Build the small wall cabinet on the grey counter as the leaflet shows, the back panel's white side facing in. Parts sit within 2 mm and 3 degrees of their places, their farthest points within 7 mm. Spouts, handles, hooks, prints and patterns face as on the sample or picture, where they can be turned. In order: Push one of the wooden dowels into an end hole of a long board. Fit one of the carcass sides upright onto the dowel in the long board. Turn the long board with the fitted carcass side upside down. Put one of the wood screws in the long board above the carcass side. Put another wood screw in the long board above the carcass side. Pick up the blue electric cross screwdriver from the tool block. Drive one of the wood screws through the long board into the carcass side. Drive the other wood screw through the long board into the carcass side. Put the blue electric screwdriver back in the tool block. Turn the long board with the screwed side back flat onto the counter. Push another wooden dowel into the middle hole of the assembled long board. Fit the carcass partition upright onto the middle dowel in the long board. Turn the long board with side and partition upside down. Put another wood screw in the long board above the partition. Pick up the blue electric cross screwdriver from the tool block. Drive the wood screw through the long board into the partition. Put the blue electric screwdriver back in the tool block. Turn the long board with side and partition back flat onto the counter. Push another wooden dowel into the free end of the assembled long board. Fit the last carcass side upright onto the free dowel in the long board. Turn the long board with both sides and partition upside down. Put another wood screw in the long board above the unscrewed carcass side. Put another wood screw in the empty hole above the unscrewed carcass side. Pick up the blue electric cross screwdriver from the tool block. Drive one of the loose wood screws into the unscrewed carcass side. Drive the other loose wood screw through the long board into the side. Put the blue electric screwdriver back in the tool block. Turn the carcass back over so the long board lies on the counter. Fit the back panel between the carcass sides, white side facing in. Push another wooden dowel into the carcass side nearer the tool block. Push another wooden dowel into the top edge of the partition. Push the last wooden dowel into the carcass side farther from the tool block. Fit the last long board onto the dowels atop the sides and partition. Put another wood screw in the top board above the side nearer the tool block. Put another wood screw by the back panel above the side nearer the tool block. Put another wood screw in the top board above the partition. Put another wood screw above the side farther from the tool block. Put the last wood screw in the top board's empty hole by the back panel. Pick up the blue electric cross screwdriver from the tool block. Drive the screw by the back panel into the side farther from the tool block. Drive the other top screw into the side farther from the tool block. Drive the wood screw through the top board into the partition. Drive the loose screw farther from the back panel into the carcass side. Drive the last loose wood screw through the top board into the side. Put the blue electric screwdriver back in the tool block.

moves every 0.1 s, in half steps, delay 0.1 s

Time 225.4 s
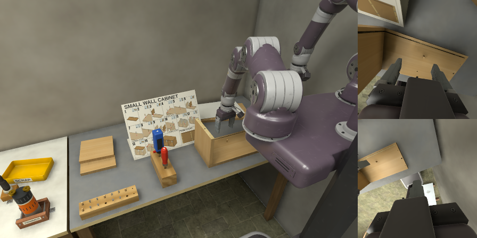C535 R635635494500600500598500519000e639517460 L558683489500600501587500550079e559572448

L450388475498478499500
L448390474498476499500
L439400470498476500500
L430422466496476501500
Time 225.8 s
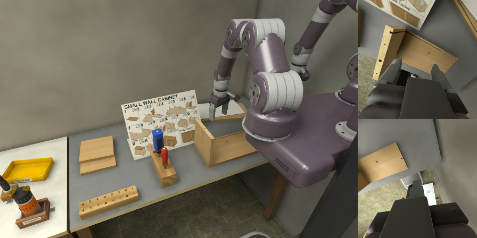C535 R634635494500600500598500519000e639517460 L546659485500600501577499564079e552548443

L416446461498476500500
L402468455498476500500
L390486449498476500500
L386496450498476500500
